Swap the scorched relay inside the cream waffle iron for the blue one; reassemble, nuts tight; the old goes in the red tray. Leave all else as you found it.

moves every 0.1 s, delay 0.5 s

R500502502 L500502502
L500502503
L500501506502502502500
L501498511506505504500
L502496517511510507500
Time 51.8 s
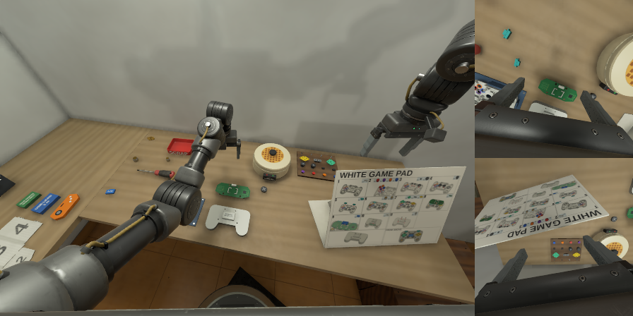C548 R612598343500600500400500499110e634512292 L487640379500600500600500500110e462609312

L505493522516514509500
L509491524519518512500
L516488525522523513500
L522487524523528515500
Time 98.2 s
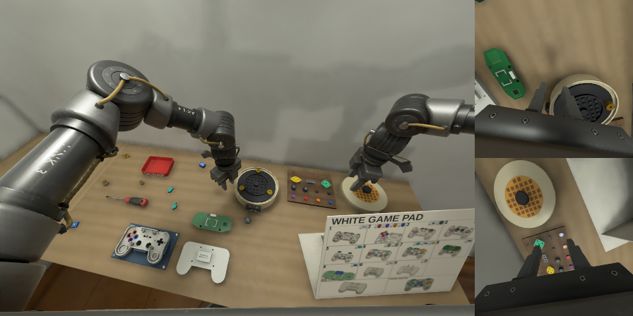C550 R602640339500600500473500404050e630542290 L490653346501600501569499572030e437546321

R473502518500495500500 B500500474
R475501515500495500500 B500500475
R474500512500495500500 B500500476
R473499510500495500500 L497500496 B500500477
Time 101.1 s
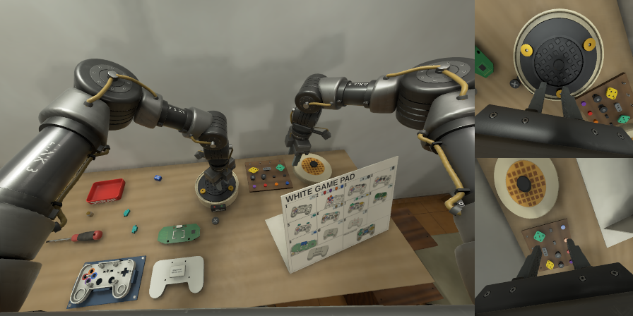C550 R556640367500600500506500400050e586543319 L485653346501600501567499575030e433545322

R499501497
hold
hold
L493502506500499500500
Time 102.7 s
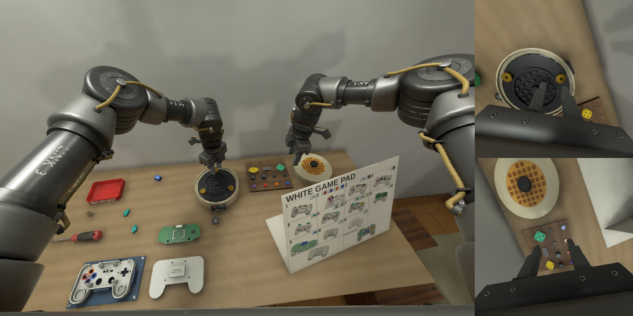C550 R556640367500600500506500400050e586542319 L476653366500600499558501582030e435548322

hold
hold
L495504488
R498500496 L495503487
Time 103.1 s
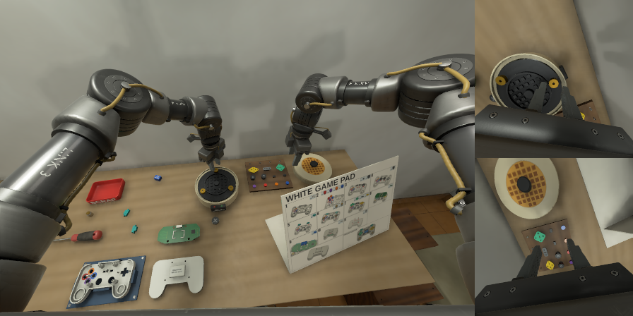C550 R556639367500600500506500400050e586542319 L475652369500600500555500583030e436549322

hold
hold
L496504490
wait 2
L496510492
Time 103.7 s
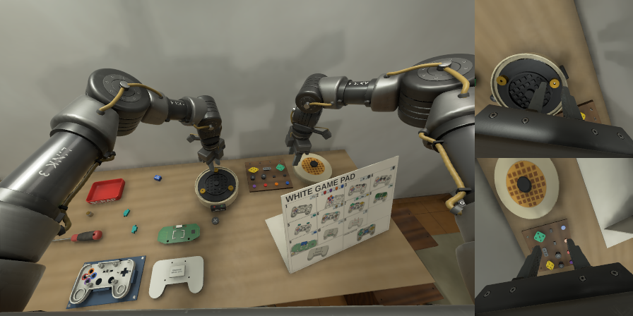C550 R556640367500600500506500400050e586542319 L475652369500600500555500583030e435549322

L497517492499502501500
L497520492
L497517493499502500500
L497513492
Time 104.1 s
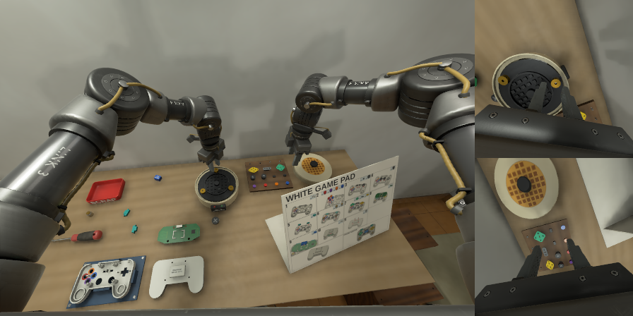C550 R556639367500600500506500400050e586542319 L475652368500600500555500583030e435549322

L496509491499501500470
L496506490499500501500
hold
hold
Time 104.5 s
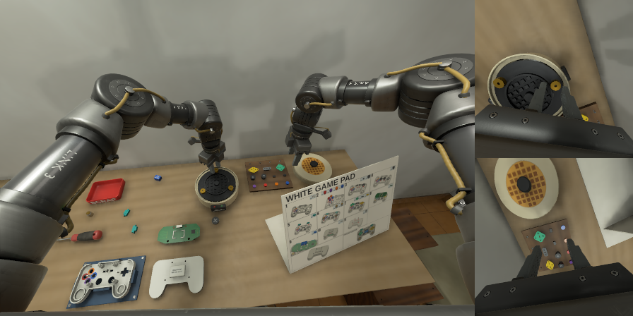C550 R556639367500600500506500400050e586542319 L475656369500600500556500583030e436552322

hold
hold
L497505487498477501500
L498505485498453501500e527530496
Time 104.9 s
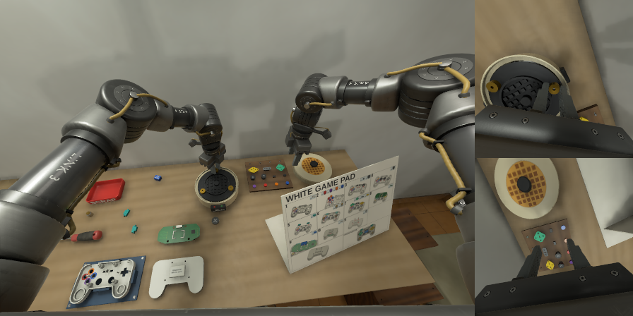C550 R556639367500600500506500400050e586542319 L475659369500600500557500582020e437554322

L499505484498439501500
L500505482497438501500
L501505481497438501500
L502505480498439501500
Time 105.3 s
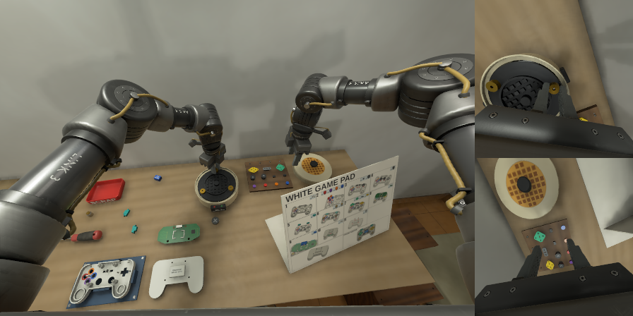C550 R556639367500600500506500400050e586542319 L475659369500600500555500584019e437554322

L504505479498440501500
L505505478497441501500
L505505478497441501500e542512493
L505505478497441501500e541505494
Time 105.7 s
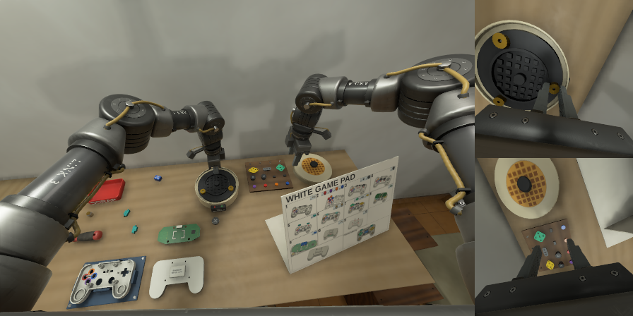C550 R556640367500600500506500400050e586542319 L475659369499600500474500596019e435561322

L505505477498441501500e540503497
L505505477497441501500e541505495
L505505477497441501500e542505495
L506505477497441501500e542505495
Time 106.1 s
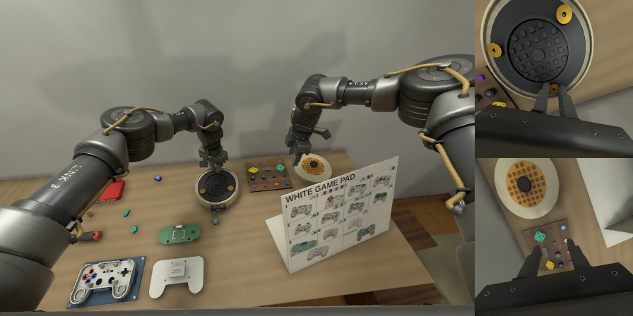C550 R556640367500600500506500400050e586542319 L475659369499600500408499540019e434568321

L506505477497441501500e542506496
L506505477497442501500e541506496
L506505477497442501500e541506496
L506505478497442502500e543505494
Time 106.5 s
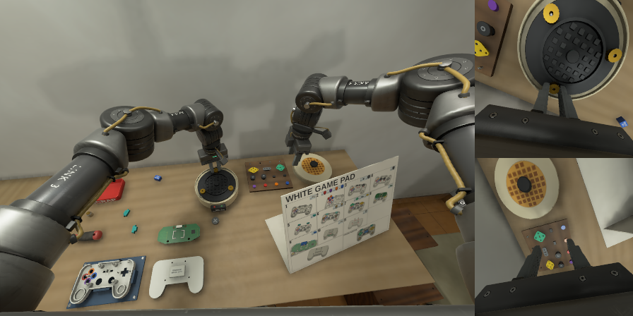C550 R556640367500600500506500400050e586542319 L475659369499600499412499453019e434567321

L506505478497441501500e541506496
L507505478497441501500e540505495
R498501497 L507505478497441501500e539505494
L507505479498442501500e539507495
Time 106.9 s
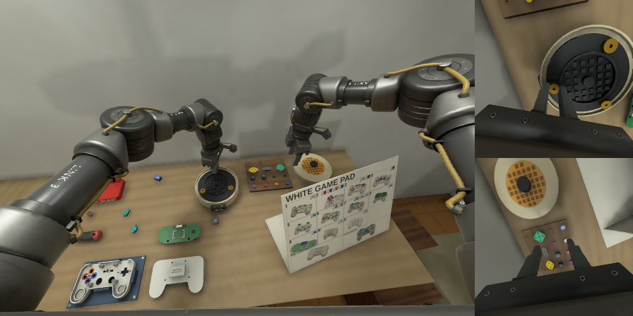C550 R556639367500600500506500400050e586542319 L475659369500600499481499402019e434568321

L507505479498441501500e539507495
L508504479498445500510e538508496
L508504479498466500509
hold
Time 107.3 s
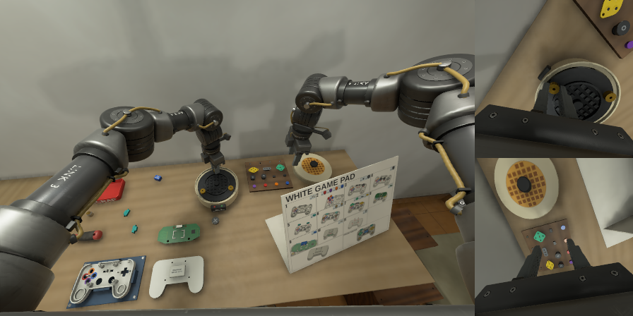C550 R556640367500600500506500400050e586542319 L475659369500600499564499423019e434568321

hold
hold
hold
hold
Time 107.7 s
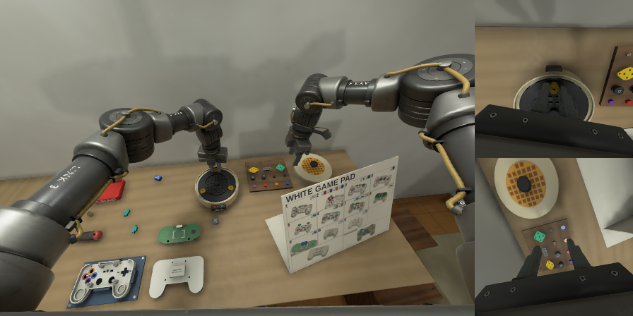C550 R556640367500600500506500400050e586542319 L475659369500600499600500496027e433569321

hold
hold
L507503481
L507502481
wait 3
L504504480497529499500e542496498
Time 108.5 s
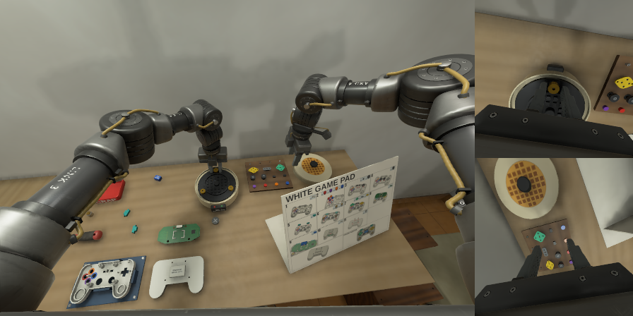C550 R556640367500600500506500400050e586542319 L475659369500600499600500502028e433569321

L503505481497553499500e542490497
L502504482497567499500
L501504482497568499500
L499504483497567499500
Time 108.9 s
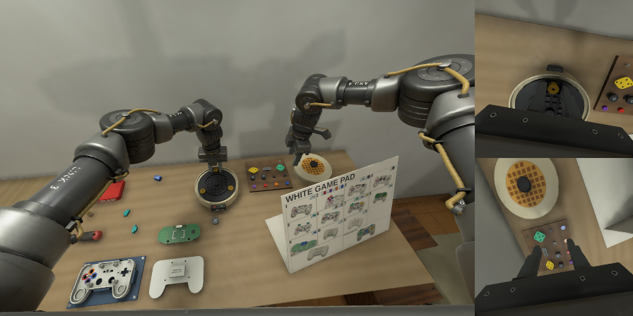C550 R556640367500600500506500400050e586542319 L475659369500600499600500502028e433569321

L498505484498567500500
L498505483498567500500
L498505483497566500500e538508494
L497505484497567500500e536515495
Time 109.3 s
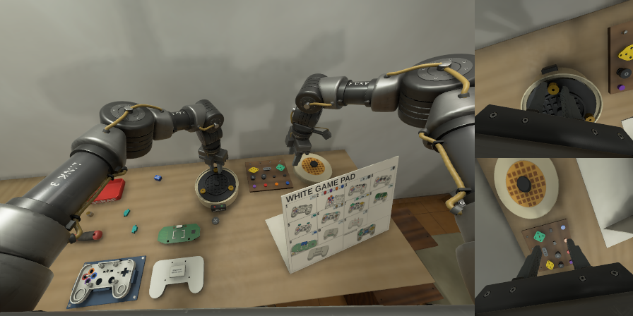C550 R556640367500600500506500400050e586542319 L475659369500600499587499451028e435564322

L497506484497567499500e533516496
L497506484497566499500e534512495
L497506484497567499500e534512495
L498505485498566500500e535511495
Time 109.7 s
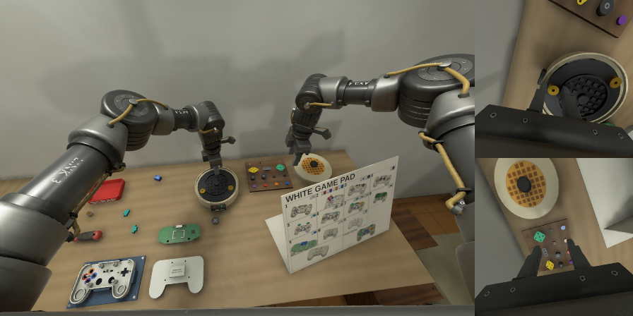C550 R556640367500600500506500400050e586542319 L476659369500600499516499401028e436559322

L498505485498567500500e535511495
L498505485498566500500e534513496
L498505485497567500500e534514494
L498505485497566500500e535512495
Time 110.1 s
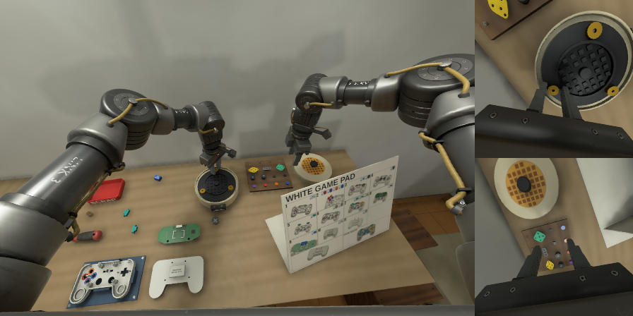C550 R556639367500600500506500400050e586542319 L475659369499600499434499425028e436559322

L498504486497567499500e534509495
L498505485497567499500e533511495
L497505485497566500500e534512495
L498505485498566500500e534511497
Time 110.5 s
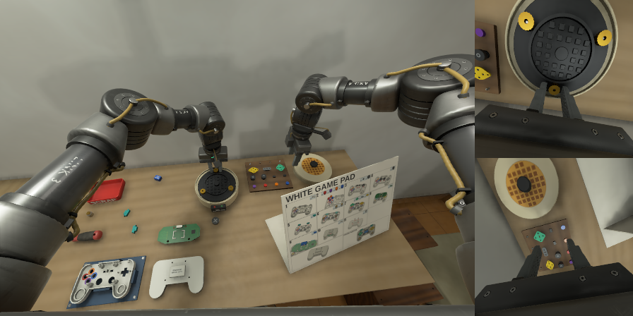C550 R556640367500600500506500400050e586542319 L475659369499600500400499505028e436559322

L498505485498567500500e533510496
L498505486497567499500e535511496
L498505487497562500472
L498504488498540500500
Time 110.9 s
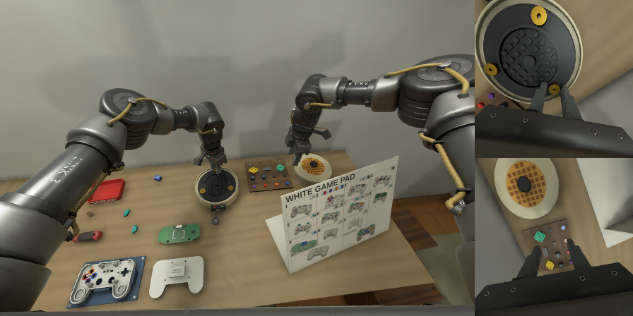C550 R556640367500600500506500400050e586542319 L475659369499600500441500580028e436559322

L497504487
L497504488498504500500
L497504488498498501500
L498505486498477501500
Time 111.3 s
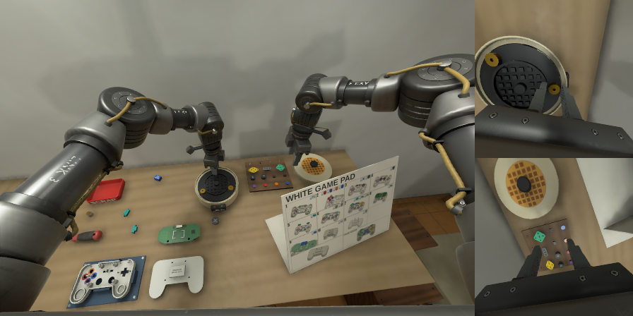C550 R556640367500600500506500400050e586542319 L475659369500600500525500597028e435558322

L498505485498455501500
L499505484498441501500
L500505482498438501500
L502505481498438501500
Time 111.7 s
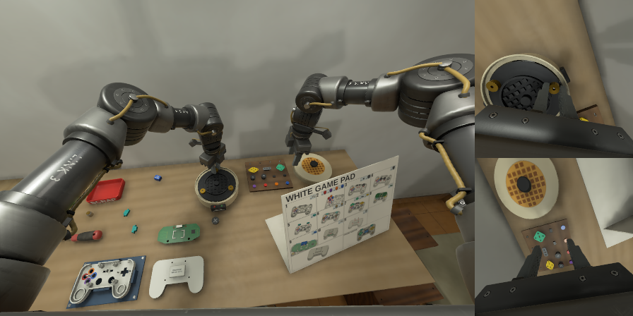C550 R556639367500600500506500400050e586542319 L475659369500600500557500582019e436556322

L503504480497439501500
L504504479497439501500
L504504478497440501500
L505504478498441501500e540510495
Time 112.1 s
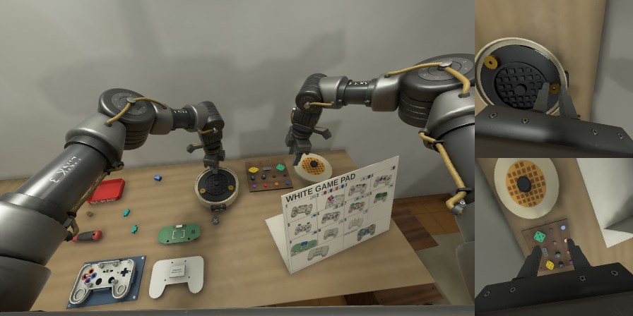C550 R556639367500600500506500400050e586542319 L476659369500600500509500600019e435559322

L505504477497441501500e542505495
L505504477497442501500e542503495
L506504477497441501500e543505495
L506504477497442501500e542504495
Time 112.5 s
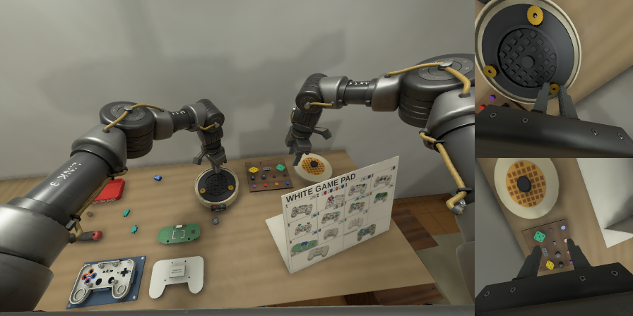C550 R556639367500600500506500400050e586542319 L475659369499600500427500568019e434566321

L506504477497442502500e543504494
L507504477497442502500e543505494
L507505477497441502500e542506494
L507505477497441501500e540505494
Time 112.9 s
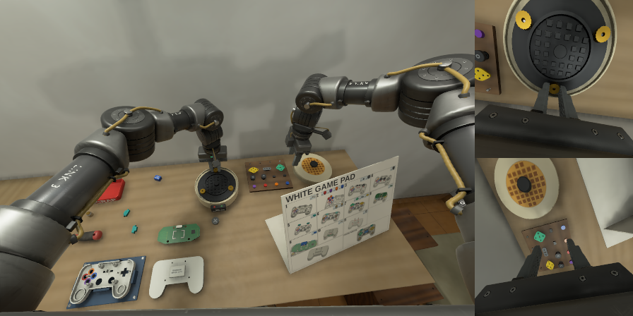C550 R556640367500600500506500400050e586542319 L475659369499600499401499485019e434567321

L507505477497441501500e540505494
L508504478498441501500e540506495
L508504478498441501500e538507495
L508504479498441500500e537507496
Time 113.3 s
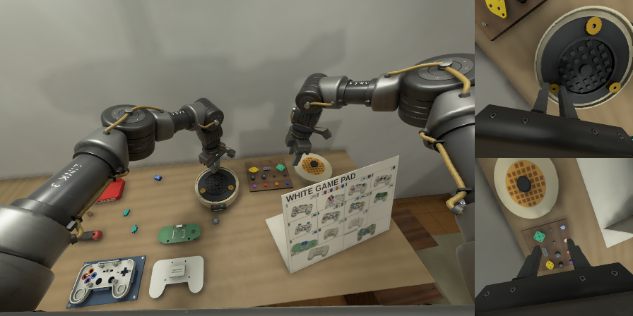C550 R556639367501600500506500400050e586542319 L475658370499600499448499414019e435567322

L507504479498440500500e537506496
L507504480498441500500e537506495
L507504480498445500510e538506496
L506504480498465500509e538505496
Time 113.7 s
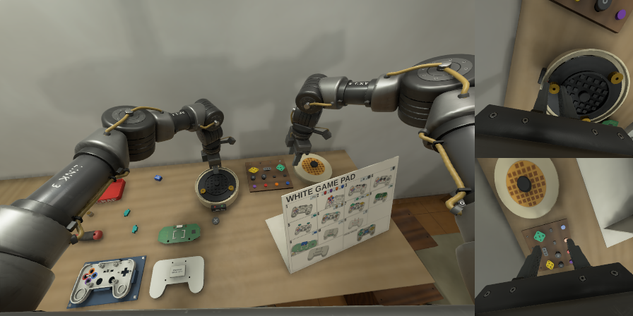C550 R556640367500600500506500400050e586542319 L475659369499600499534499406019e435567321

hold
hold
hold
hold
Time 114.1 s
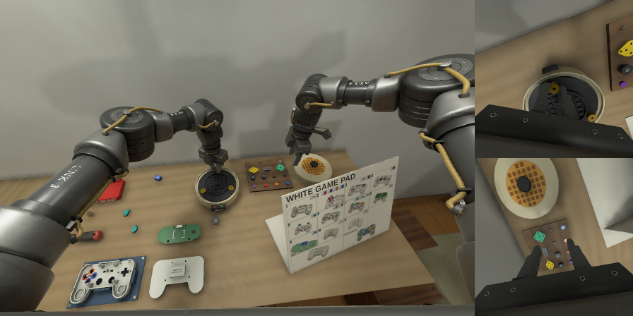C550 R556640367500600500506500400050e586542319 L475659369500600499594500466019e434568321

hold
hold
hold
hold
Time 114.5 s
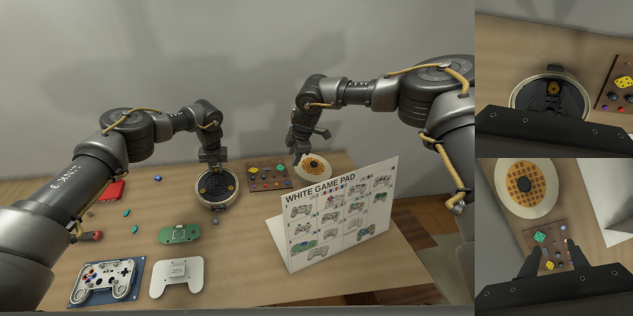C550 R556640367500600500506500400050e586542319 L475659369500600499600500501028e433568321

L505504480497530499500
L504504481497554499500
L502504482497567499500
L501504482498568499500e541492498
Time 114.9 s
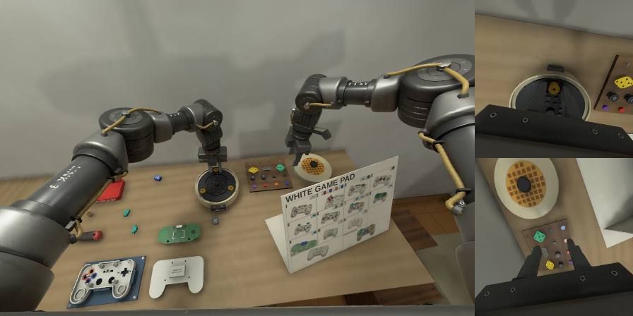C550 R556640367500600500506500400050e586542319 L475659369500600499600500501028e433568321

L499505483498568499500e540491498
L499505483497567500500e542496495
L498505484497567500500e541503494
L498504484497566500500e538509494
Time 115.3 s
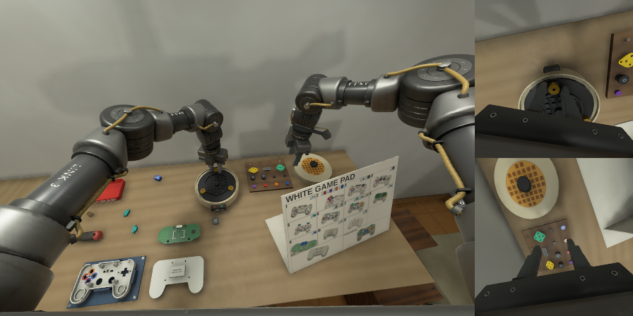C550 R556640367500600500506500400050e586542319 L475659369500600499592499460028e434567321

L497505484497566499500e535512494
L497507483497566499500e534514495
L497506484497567499500e535513495
L498506484498567500500e535512495
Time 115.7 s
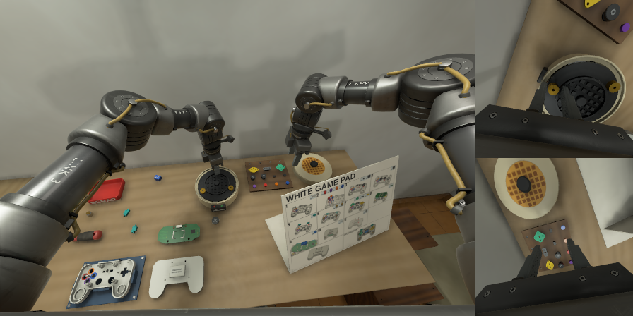C550 R556639367500600500506500400050e586541319 L476659369500600499526499403028e436559322

L498505485498566500500e536511495
L498505484498567500500e534512496
L498505485497567499500e534513495
L497505485497567499500e532511495
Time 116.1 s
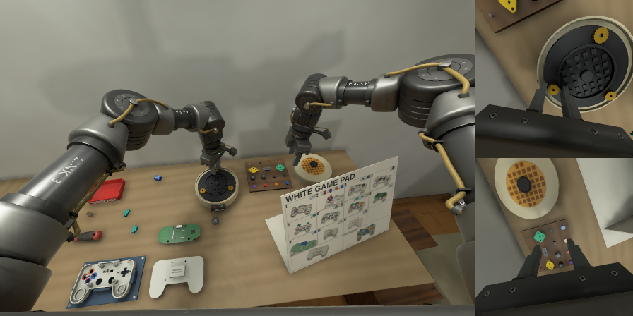C550 R556640367500600500506500400050e586542319 L475659369500600498442498419028e436559322

L498505485497567499500e534511495
L497505485498567500500e533511496
L498505485498566500500e533511495
L498504486498566500500e534511496
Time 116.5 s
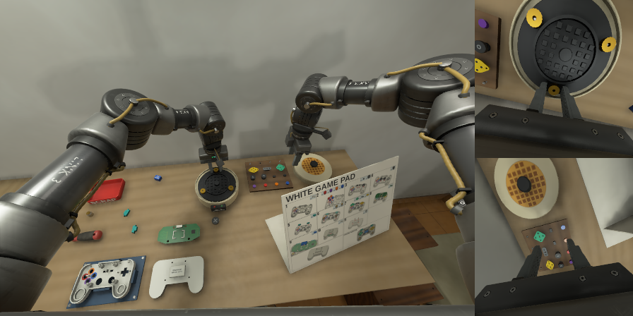C550 R556639367500600500506500400050e586542319 L475659369499600500400499494028e436559322

L498504486497567500500e535512494
L498505486497566500500e535512495
L498505486497565500500e536507495
L497504488498562500472
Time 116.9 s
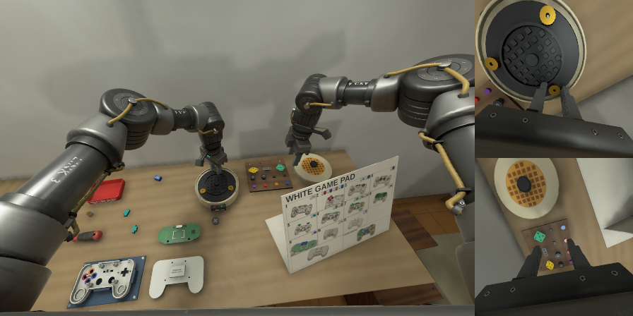C550 R556640367500600500506500400050e586542319 L475659369499600500433499574028e436559322

L496503488498540500500
L496504488498517500500
L497505488498504500500
L497505488498498501500
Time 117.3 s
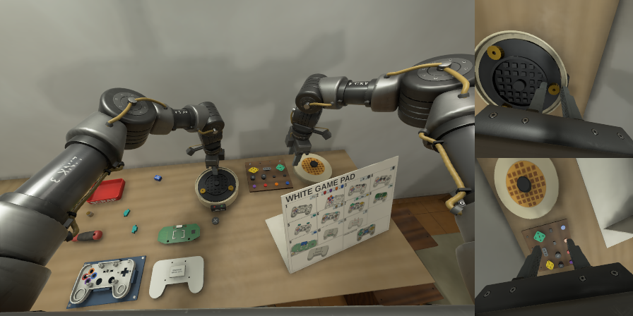C550 R556639367500600500506500400050e586542319 L475659369499600500515500599028e436558322

L497505487498477501500
L498505485498454501500
L499505484498441501500
L500505482498437501500
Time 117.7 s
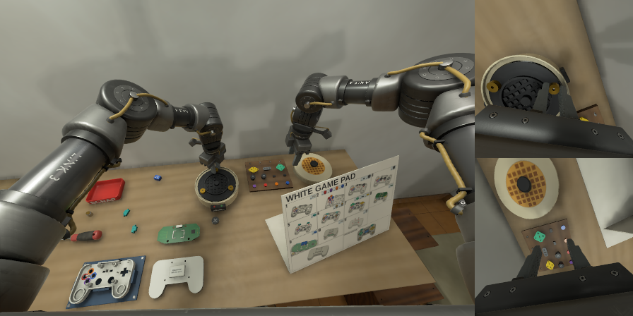C550 R556639367500600500506500400050e586542319 L475658369500600500557500582020e437554322

L501505481498437501500
L502505480498438501500
L504505479497439501500
L505505479497439501500
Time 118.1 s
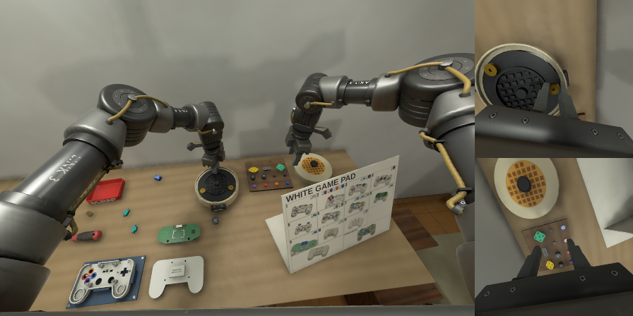C550 R556639367500600500506500400050e586542319 L475658369500600500521500598020e436556322

L505505479497440501500e542515493
L504505478498440501500e539507495
L505505478498441501500e540505495
L504505478497440501500e541505495
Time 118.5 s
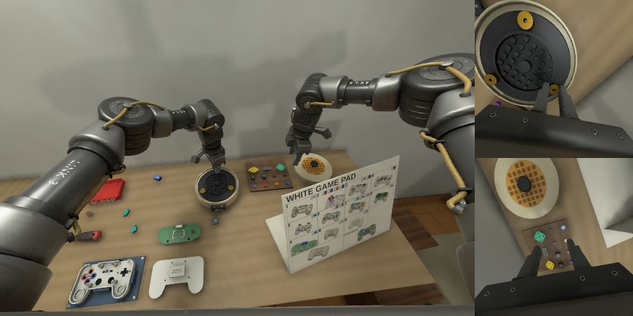C550 R556639367500600500506500400050e586541319 L476658369499600500437499577020e434563321

L505505478497441501500e542506495
L505505478497441502500e543506494
L505505478497442502500e543506494
L505505478497441502500e542506494
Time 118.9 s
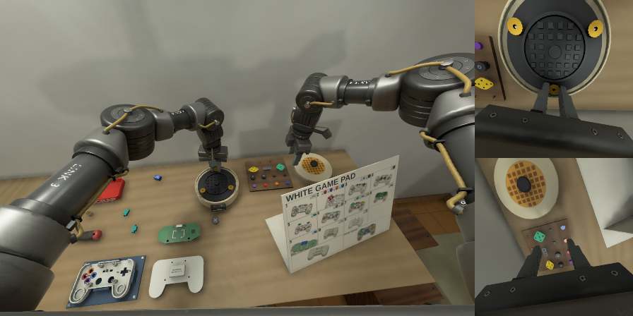C550 R556639367500600500506500400050e586542319 L475659369499600500400499499020e434567321

L505505478497442501500e539506495
L505505478497441501500e538505495
L505505478497441501500e540506496
L506505478497440502500e541505494
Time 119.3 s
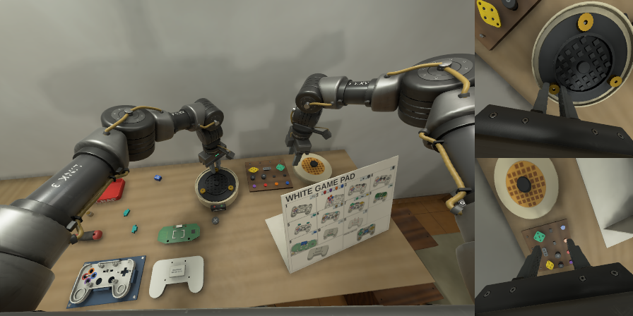C550 R556639367500600500506500400050e586542319 L475659370500600499439499421020e434567322

L506505479497441501500e540506495
L506505479498442501500e538505496
L506505479498441501500e538506495
L506504479498445501510e539508495
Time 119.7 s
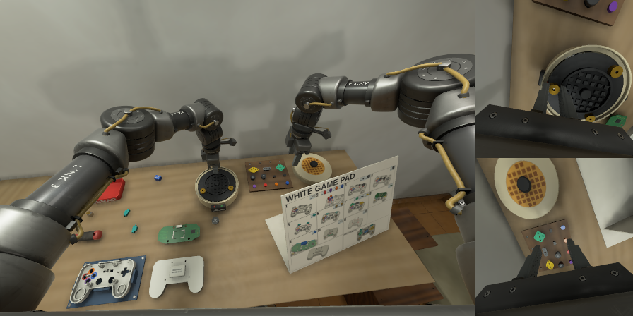C550 R556640367500600500506500400050e586542319 L475659369500600499522499403020e434567321

L507504479497465500508e540508495
hold
hold
hold
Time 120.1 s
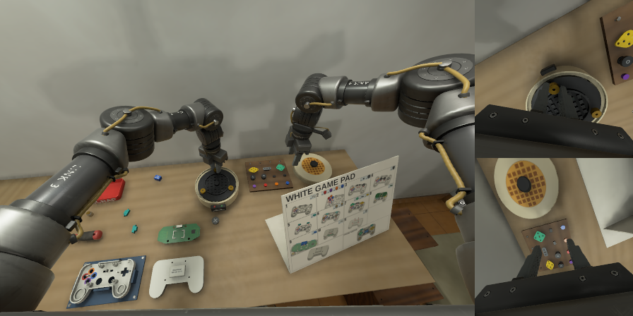C550 R556639367500600500506500400050e586542319 L475659369500600499589499455020e434567321

L505503480498506500500
hold
hold
L507504479
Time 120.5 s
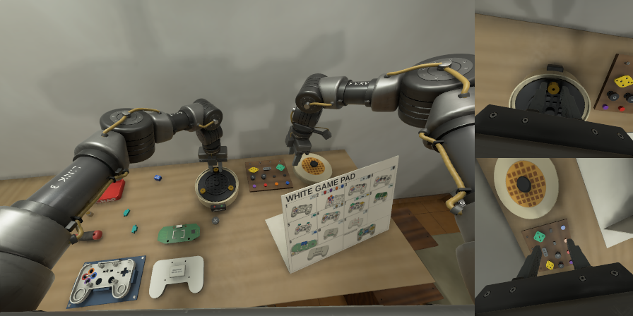C550 R556639367500600500506500400050e586542319 L476659369501600499600499500028e434569321

hold
hold
hold
L504504479498530499500
L503504480497554499500
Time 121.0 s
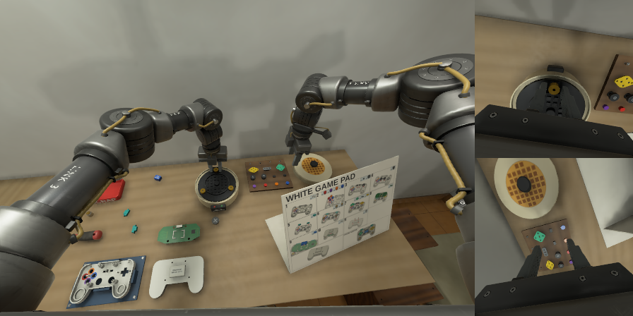C550 R556639367500600500506500400050e586542319 L475659369500600499600500500028e434568321

L502504481497567499500
L502503482498568499500e542491498
L501505481498568499500e539491498
L499505483497568500500e543493495
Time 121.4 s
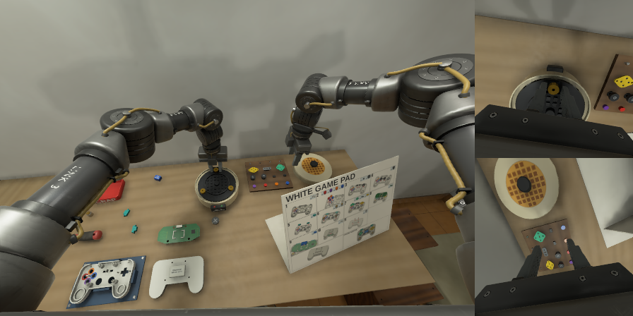C550 R556639367500600500506500400050e586542319 L475659369500600499600500498028e434568321

L498505485497566500500e542501495
L498504485497566499500e538507495
L497506484497566499500e535512495
L497506484497567499500e535512494
